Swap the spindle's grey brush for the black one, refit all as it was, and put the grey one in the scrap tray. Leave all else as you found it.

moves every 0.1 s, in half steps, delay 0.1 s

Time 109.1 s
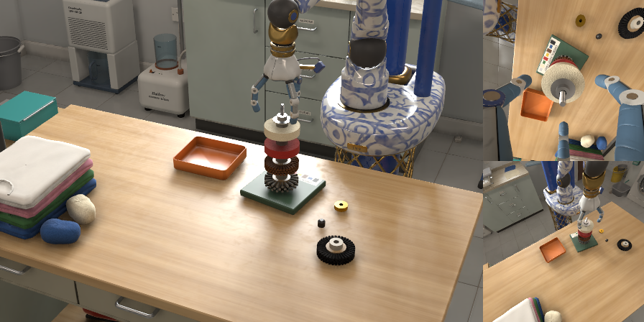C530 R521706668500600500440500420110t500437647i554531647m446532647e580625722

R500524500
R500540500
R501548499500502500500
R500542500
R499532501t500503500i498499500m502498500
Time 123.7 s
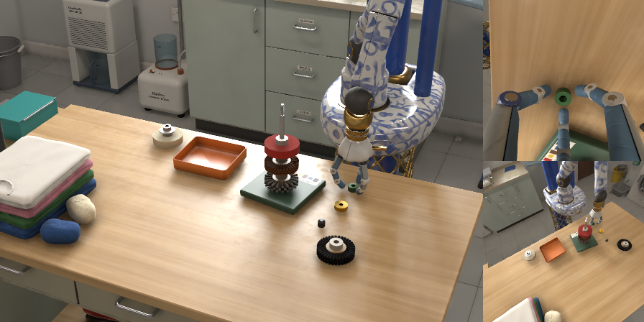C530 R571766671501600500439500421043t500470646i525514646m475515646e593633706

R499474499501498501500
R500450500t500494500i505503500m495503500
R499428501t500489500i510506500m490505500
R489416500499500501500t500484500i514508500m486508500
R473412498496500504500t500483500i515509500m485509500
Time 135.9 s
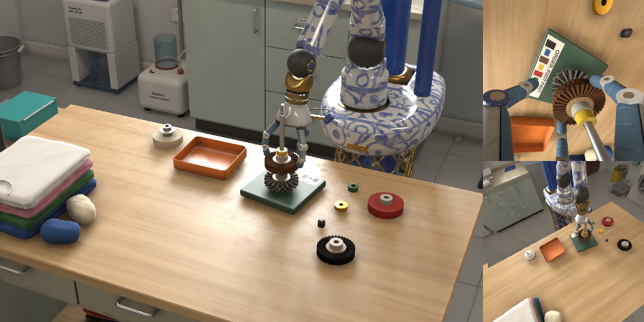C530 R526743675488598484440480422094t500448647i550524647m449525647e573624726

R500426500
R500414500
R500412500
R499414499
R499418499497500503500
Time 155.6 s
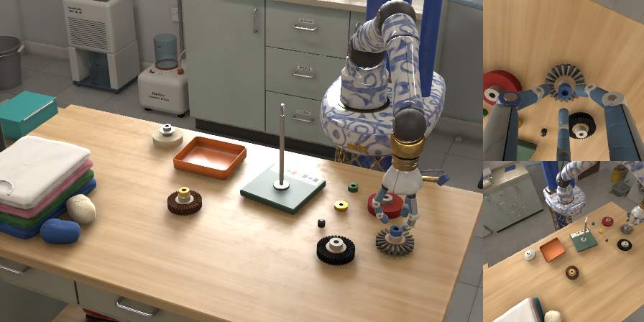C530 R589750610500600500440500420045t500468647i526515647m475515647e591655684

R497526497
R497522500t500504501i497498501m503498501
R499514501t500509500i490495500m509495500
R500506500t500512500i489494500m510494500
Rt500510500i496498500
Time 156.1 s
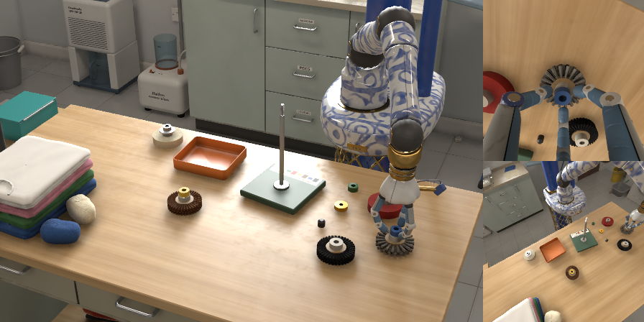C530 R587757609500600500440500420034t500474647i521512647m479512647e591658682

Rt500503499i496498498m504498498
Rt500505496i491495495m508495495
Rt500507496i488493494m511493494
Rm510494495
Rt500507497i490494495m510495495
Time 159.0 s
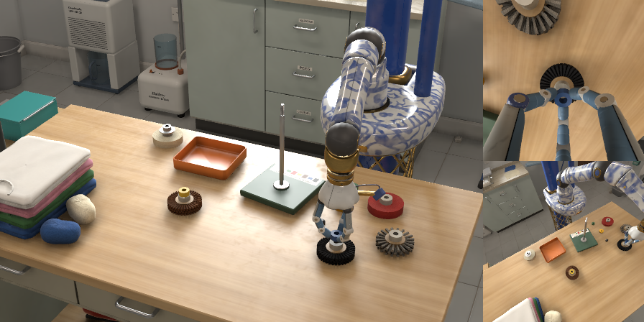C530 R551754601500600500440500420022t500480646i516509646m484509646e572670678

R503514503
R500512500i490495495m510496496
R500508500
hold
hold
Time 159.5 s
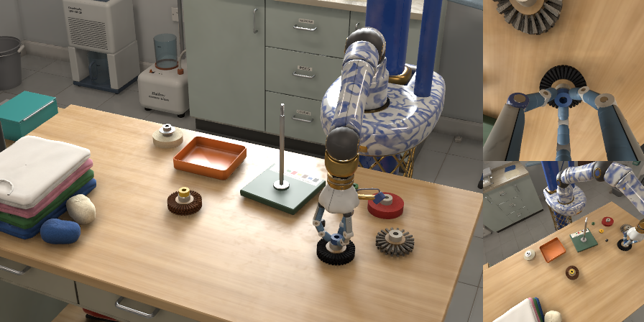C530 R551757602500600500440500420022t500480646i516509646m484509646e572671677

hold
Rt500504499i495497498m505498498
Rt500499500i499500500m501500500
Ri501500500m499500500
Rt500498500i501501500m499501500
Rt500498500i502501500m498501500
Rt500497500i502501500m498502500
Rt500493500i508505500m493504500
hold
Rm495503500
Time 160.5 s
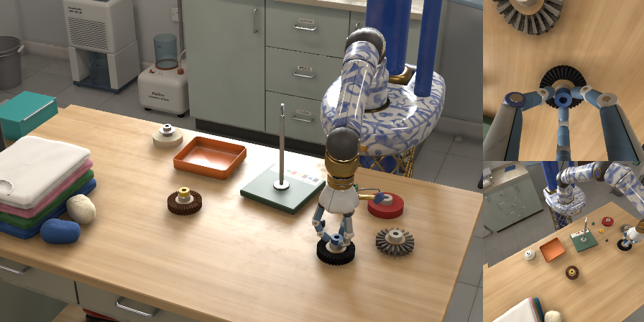C530 R551757602500600500440500420033t500475646i520512647m479512646e572671677

Rt500498500
R500492500t500495500i504502500m495503500
R500478500t500490500i508505500m491505500
R507470510t500486500i512507500m487507500
R519474526497500503500t500484500i515509500m485508500
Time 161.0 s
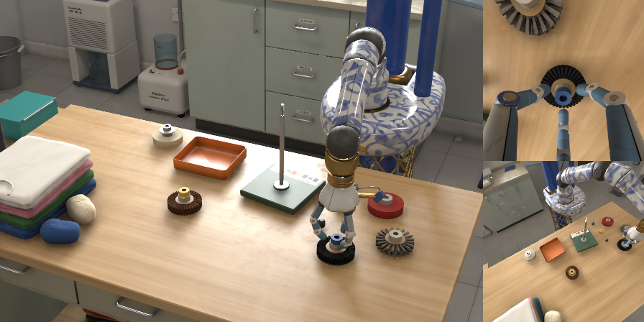C530 R551756602500600500440500420048t500468646i527516647m473516647e572670678

R525482534t500483500i516509500m485509500
R522492532497500503500t500483500i516509500m484509500
R514500520t500484500i515509500m485509500
R507500510
hold
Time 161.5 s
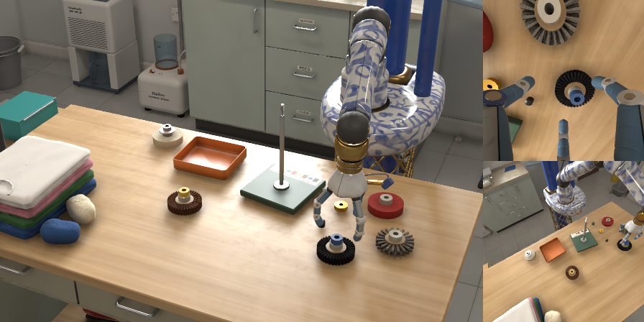C530 R557751609498600497440496420105t500439647i552530647m448530647e576658683

hold
hold
R500514500
R499528499
R499538499
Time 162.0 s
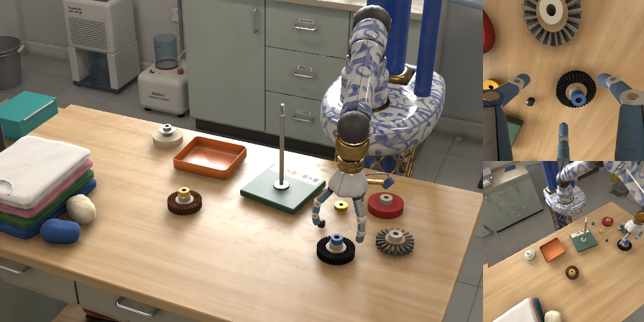C530 R557752609498600497440497420116t500434647i557533647m443533647e576658683

R500542500
R500540503
R500534500t500504500i499499500m502499500
R500522500t500510500i494496500m507496500
R500510500t500512500i491494500m510494500
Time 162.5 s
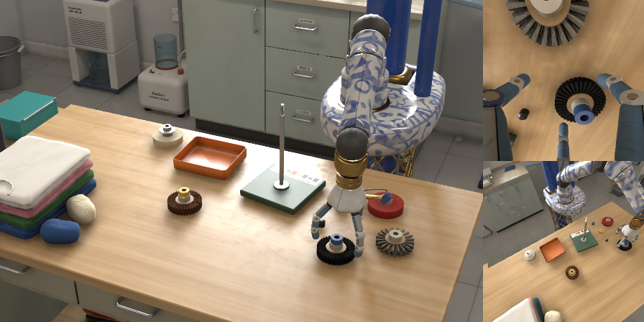C530 R557763609498600498440497420115t500435647i557533647m443533647e576663680

Ri491494500m510494500
Rt500505500i501501500m498502500
Rt500503500m497503500
Rt500494500i495499500m505498500
Rt500497500i490495500m511494500
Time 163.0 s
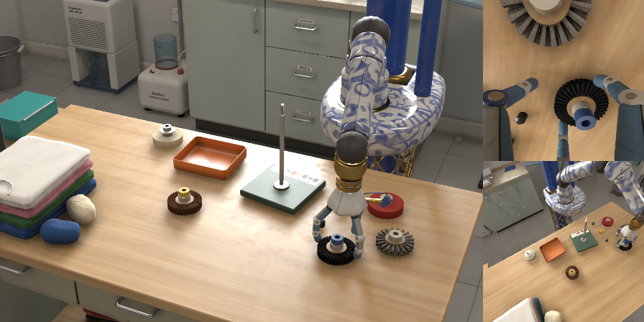C530 R557764609498600497440497420100t500448647i553530647m447530647e576663680

Ri490495500m511494500
hold
hold
R500498500499502501500
R500490500496502504500t500503500i487495499m513496499
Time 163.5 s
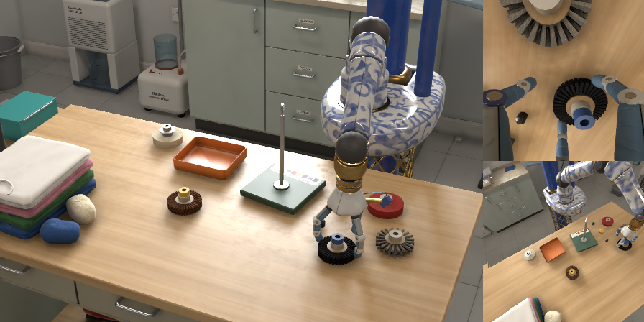C530 R557764609498600498440497420098t500445647i552527647m450526647e576664680

R501480501490500507500t500504500i486495499m514495499
R501464501489498508500
R500448503491500508500t500502500i486497500
R496426504496500504500i486497500
R494408508
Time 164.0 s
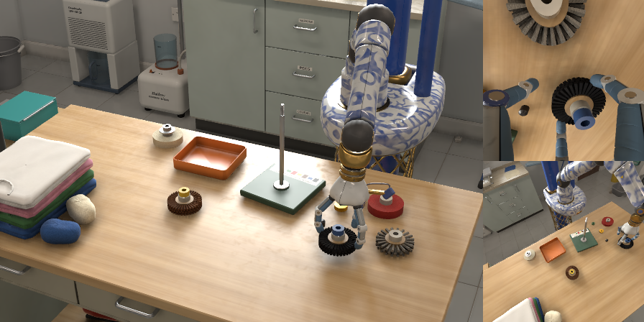C530 R556757609492599490440488421093t500449647i551525646m450524646e579656684

R484404527
R474408545
R465410556
R461414560
R462416561
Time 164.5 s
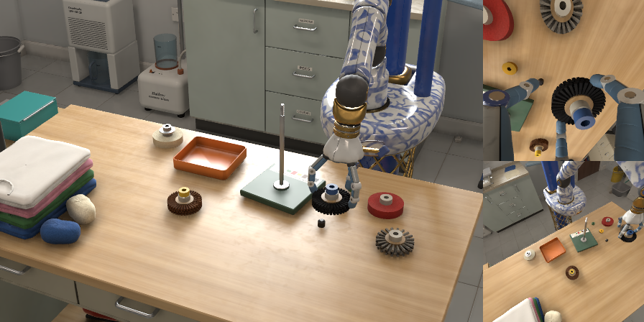C530 R553735616492599489440487421093t500449647i551524646m450523646e578641697

R462416561
R461416563
R461416563
R461418563
R459418564
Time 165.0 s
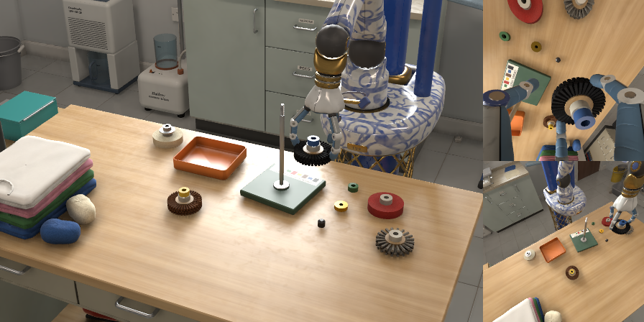C530 R542712633492599489440486421093t500449647i551524646m450523646e577629714

R455428568
R448440575
R443456582
R440470585
R442486581
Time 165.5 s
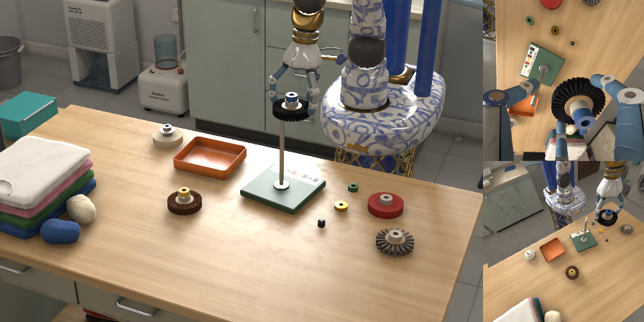C530 R529692654492599489440486421093t500449647i551524646m450523646e577622730

R446494571
R458498554
R474500536
R487500518
hold
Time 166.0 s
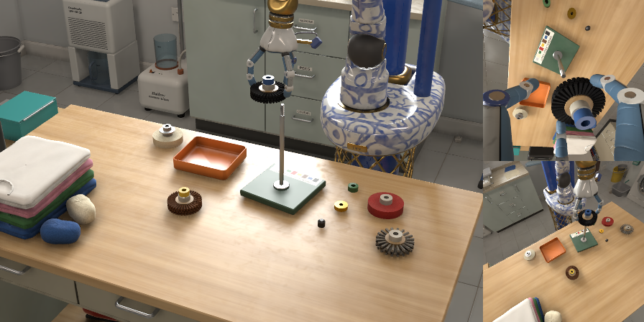C530 R517690671492599489440487421093t500449647i551524646m450523646e576620738

hold
hold
R511504503
R527508508499500501500
R539512512
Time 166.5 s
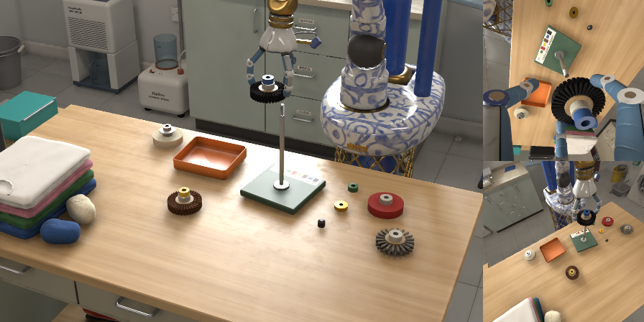C530 R518691673491599490440487421093t500449647i551524646m450523646e577620739

R544516514497500503500
R532522511
R517526506
R506526503
R501520501
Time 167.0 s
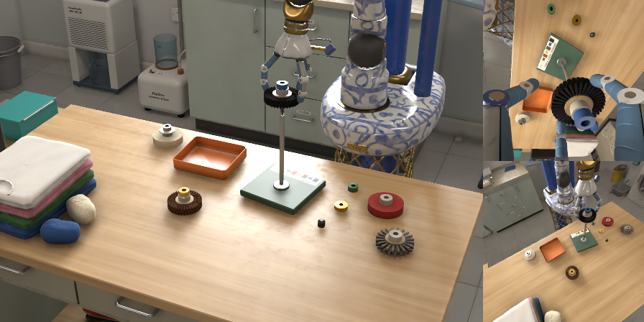C530 R526697675490599488440485421093t500449647i551524646m450523646e581619746

R500510500
hold
R500500500
hold
R500502500
R500516500
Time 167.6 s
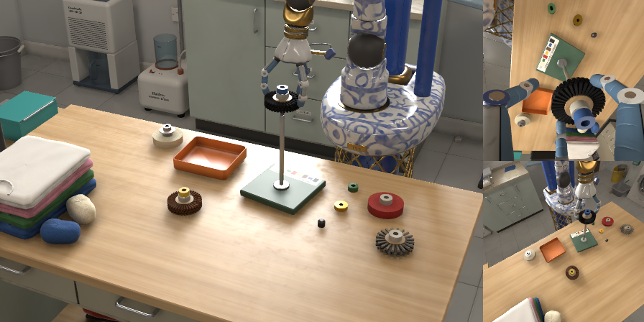C530 R526699675490599488440485421093t500449647i551524646m450523646e580619745

R500530500
R500536500
R500536500
R500530500
R500526500499500499500
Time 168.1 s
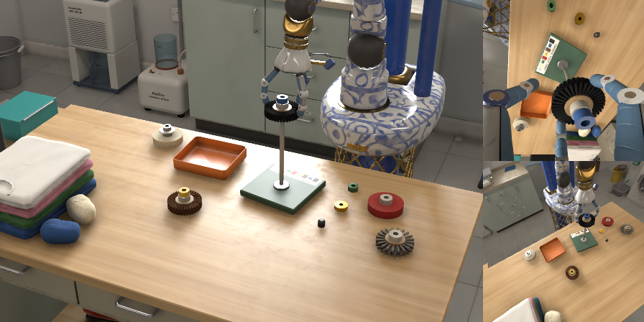C530 R526707675490599488440485421093t500449647i551524646m450523646e580619743

R500536500497500500500
R499552501496500501500
R500570500491500505500
R501584501489500508500
R501588501
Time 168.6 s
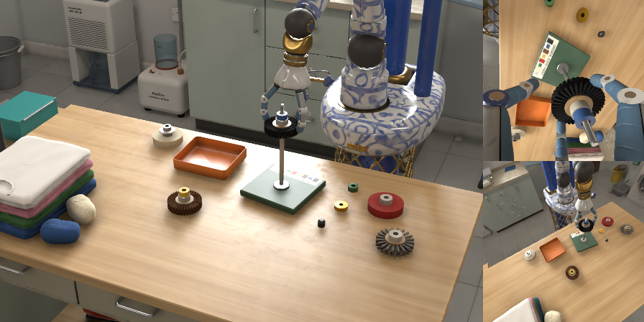C530 R526717675490598486440483422093t500449647i551524646m450523646e578620740

R501590501497500503500
R500590500
R501588501
R500582500
R499572501i487496500m513496500
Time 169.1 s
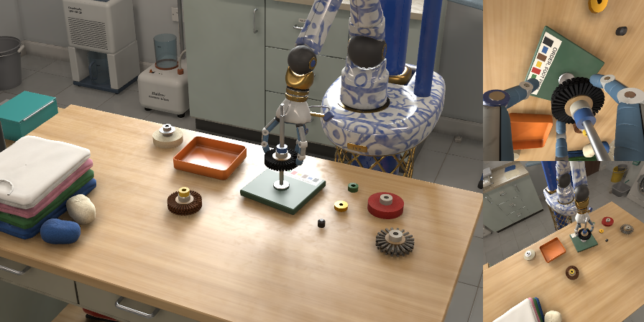C530 R526744675486597482441477423092t500449647i551524646m450523646e572624727

R501554501t500497500i491499500m509499500
R501534501t500493500i498503500m501503500
R500518500t500490500i502505500m496506500
Ri503506500m496506500
Ri502506500m497506500
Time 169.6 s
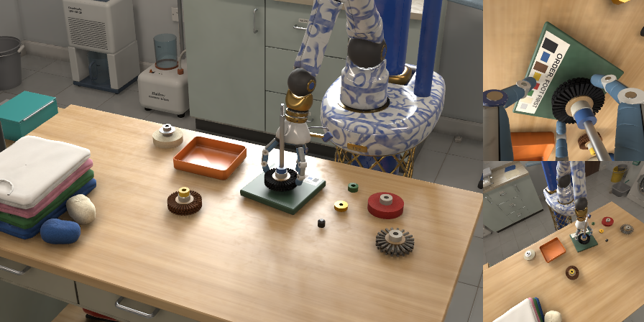C530 R526758675486597482441477423100t500442647i552526646m448525646e565629719

Ri500505500m500504500
Ri500502500
Ri499500500m501500500
R501496501t500498500i501500500m499501500
R503478503t500496500i503501500m497501500
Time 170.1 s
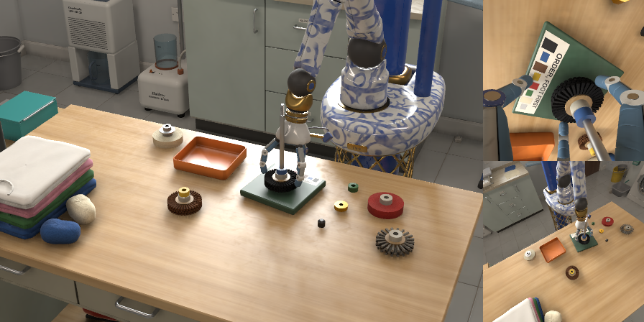C530 R526758675486597482441477423108t500439647i554532646m447531646e565629719

R507460510
R519446532
R529440556
R500454572503500497500
R460474580504500496500t500499500m499501500
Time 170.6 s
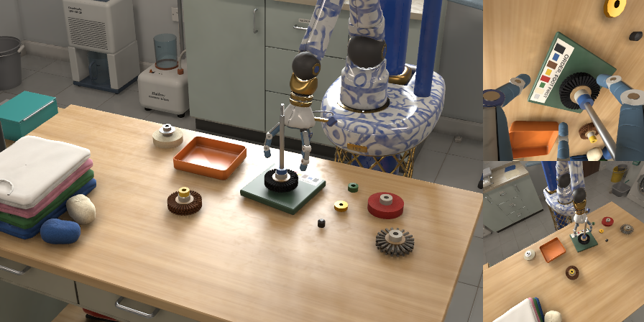C530 R530747681486597481441477423114t500435647i556533646m444532646e573623731

R426490573507500496500
R411500558509500495500
R402508519509502495500e447522456
R396512484507502496500e439534436
R403514454507500496500e438542432
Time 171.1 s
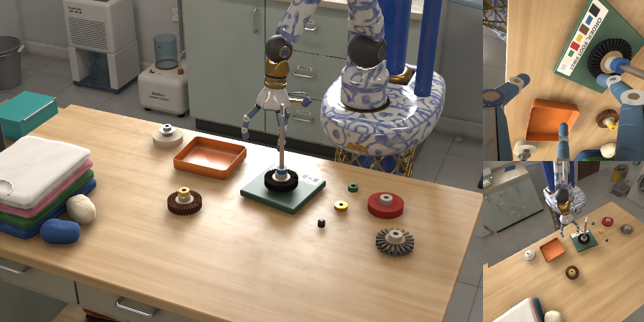C530 R511744697490599486440483422115t500434647i556533646m443533647e566623734

R411514436506500497500
R414514427507500499500
R414514425504500499500
R414516425504500499500
R415516426504500499500
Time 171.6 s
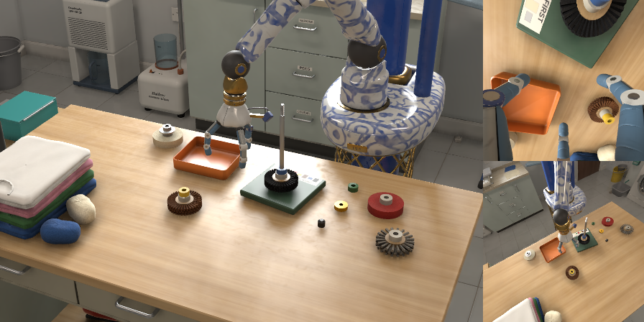C530 R486747682495600493440491421115t500434647i556533646m443533647e549638716

R419514428504500499500
R425512433503500497500
R440510446501502499500
R460508464
R482504481
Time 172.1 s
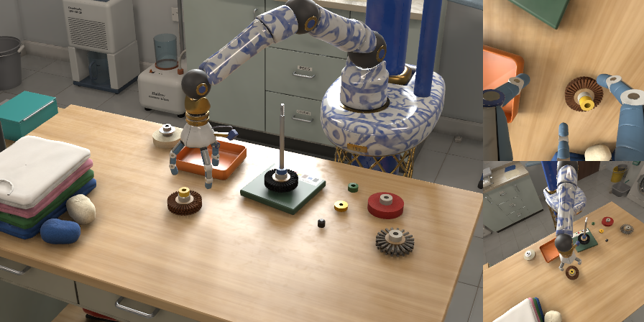C530 R467751666498600497440497420115t500434647i556533646m443533647e533660704

R494500494499500501500
hold
hold
R496514496
R495528491
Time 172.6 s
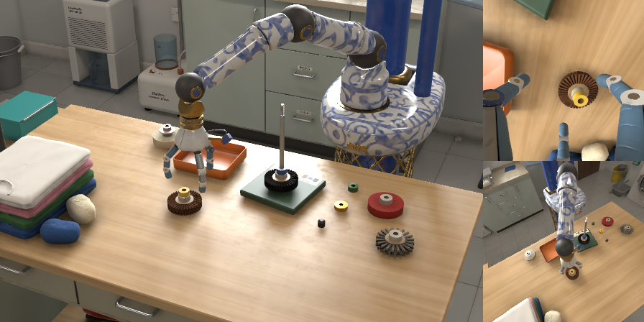C530 R463751663498600497439496421115t500434647i556533646m443533647e532664704

R496542493
R497546497
R499542499
R499534499t500504500i497498500m503498500
R500522500t500509500i492496500m507496500
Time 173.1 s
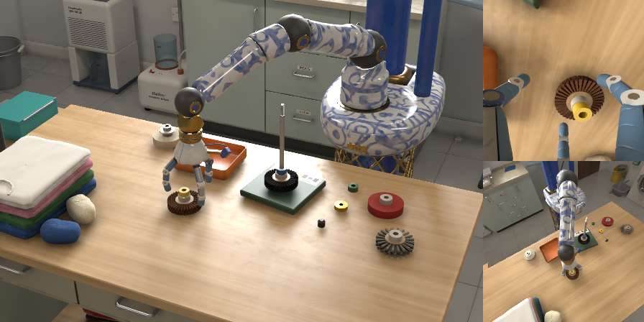C530 R462762661498600497439496421115t500434647i556533646m443533647e529670702

R501512501t500512500i489494500m511494500
Ri491495500m510494500
Rt500505500i501501500m499501500
Rt500501500i498500500m502500500
Rt500495500i493497500m507498500
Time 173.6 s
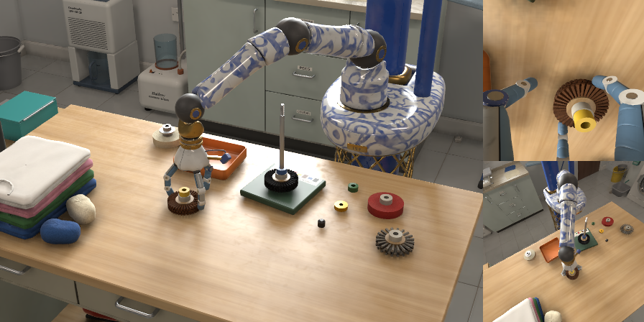C530 R462765661498600497439496421098t500447647i552528646m448528646e529671701

Rt500497500i490495500m510495500
hold
hold
hold
hold
R500490500497500503500t500503500i487496500m513496500
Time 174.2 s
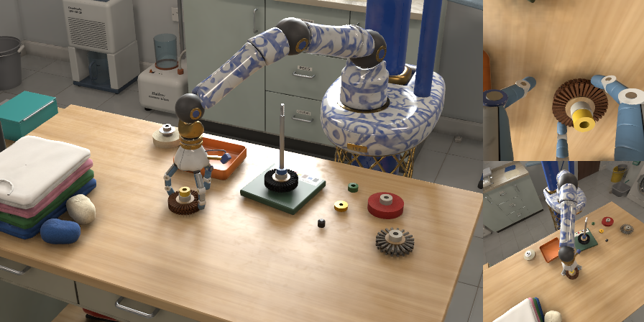C530 R462765661498600497439496421098t500444647i551526646m449526646e529671701

R501480501493500507500t500504500i486495500m514495500
R503468500489498508500
R501458501490498507500
R501438501m514497500
R507418502499500501500
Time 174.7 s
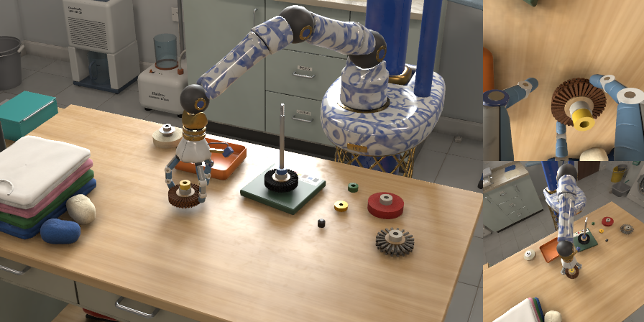C530 R462759661493599490440488421094t500447647i550524646m449524646e531663704

R525410506
R544412511
R559418513
R568424516
R572426517
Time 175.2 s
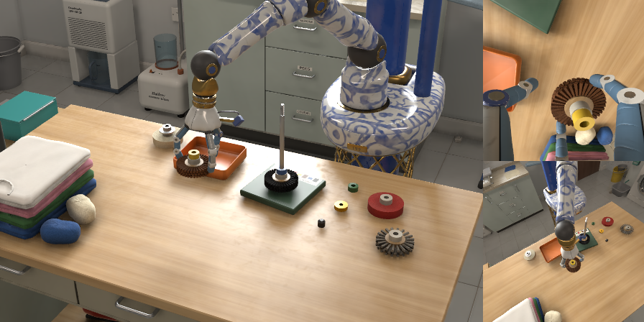C530 R471736663491599489440486421094t500448647i551524646m449524647e542647709

R572426517
R573428516
R572428514
R572428514
R573426516
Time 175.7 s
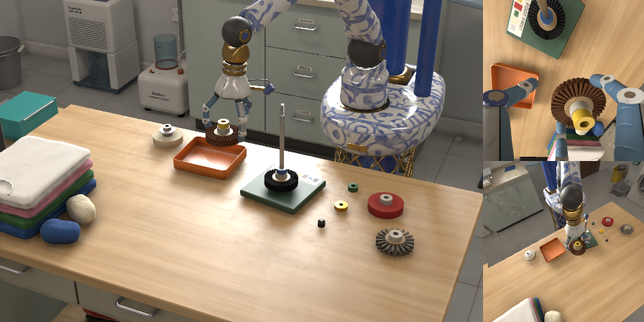C530 R490717667491599489440486421094t500448647i551524646m449524647e559631719

R572426517
R570430516
R565434515
R556442512
R541458508
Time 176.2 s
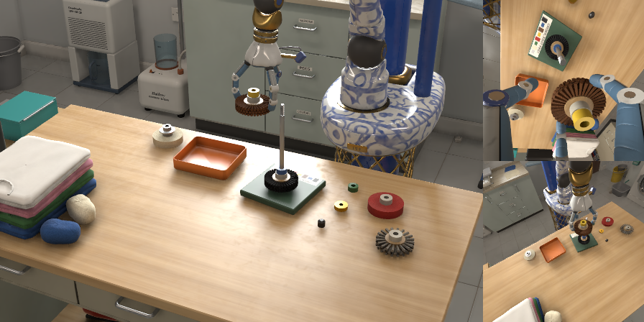C530 R508699671491599489440486421094t500448647i551524646m449524647e573622733

R527472505
R513486502
hold
hold
R500500500
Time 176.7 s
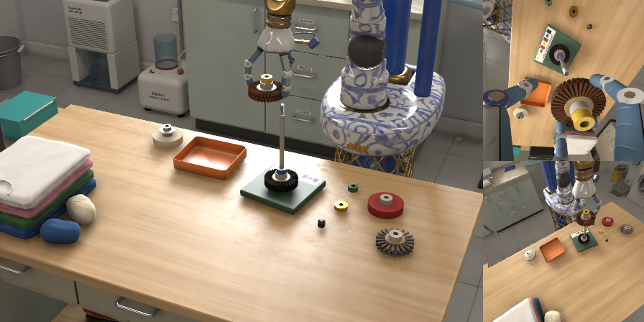C530 R516691672492599490440487421094t500448647i551524646m449524647e576620738

hold
hold
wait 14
R514502503
R528506506501500499500
R541510511504500499500
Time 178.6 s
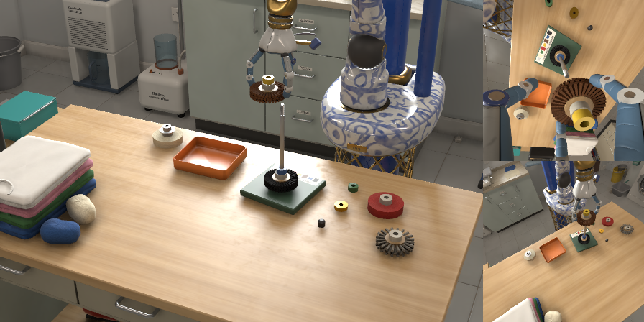C530 R518691673492599490440487421094t500448647i551524646m449524647e576620739

R544514511504500499500
R532518508503500497500
R517524503
R506524500
R501520501
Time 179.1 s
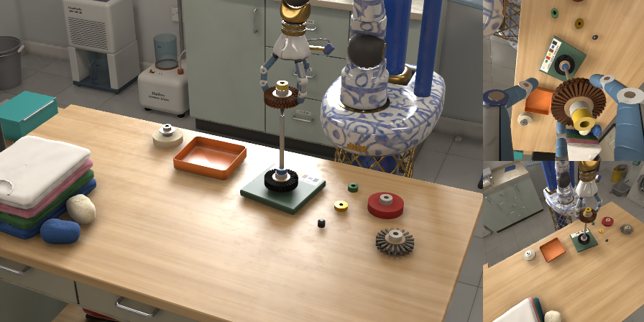C530 R526697674494600493440490421094t500448647i551524646m449524647e579619742

R500510503
R499504501
R500500500
hold
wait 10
R500514500
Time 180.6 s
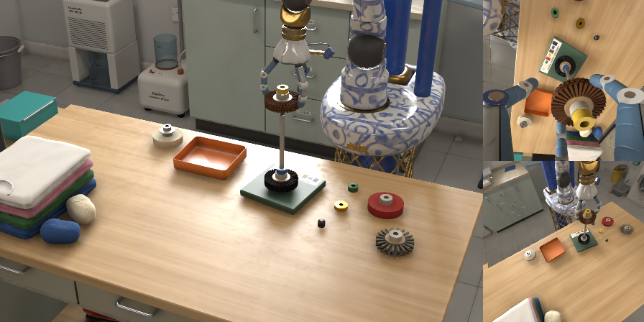C530 R526699675494600493440491421094t500448647i551524646m449524647e579620742

R500530500
R499538499
R500536500
R501532501
R501532501499500501500
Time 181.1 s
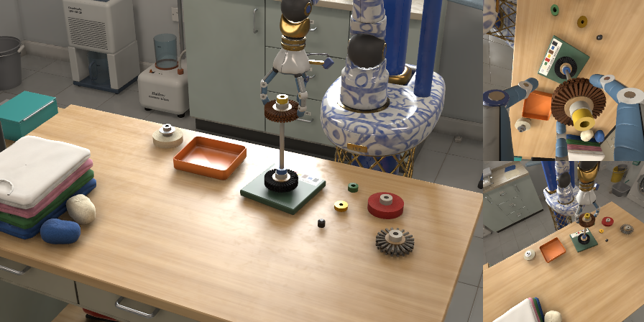C530 R526706674494600493440491421094t500448647i551524646m449524647e578620740

R499542501493500504500
R500554503486500508500
R503564503483500511500
R503572503484500512500
R501580501491500508500
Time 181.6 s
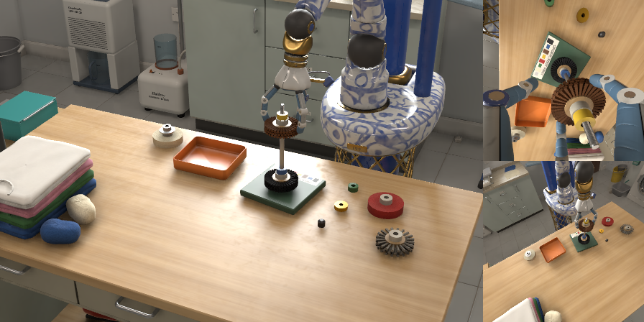C530 R526720674489598485441481422094t500448647i551524646m449524647e578620740

R501582501
R499578501499500501500
R500568503i487496500m513496500
R501550501t500498500i491499500m509499500
R500534500t500494500i498503500m502503500
